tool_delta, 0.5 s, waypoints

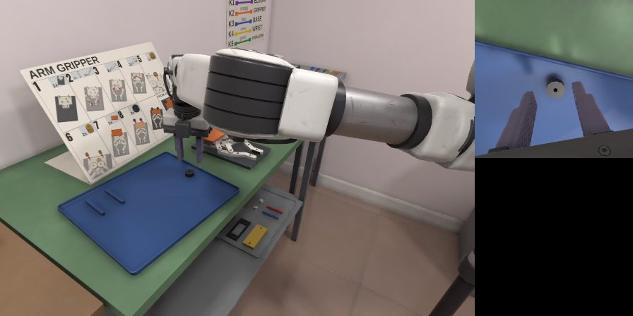R -109 408 651, 0 100 0, 98 0 -18, 40. Base. Camera 467, 2 53 85, 100 -4 0

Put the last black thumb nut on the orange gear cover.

R490501514500500482500 B500500500
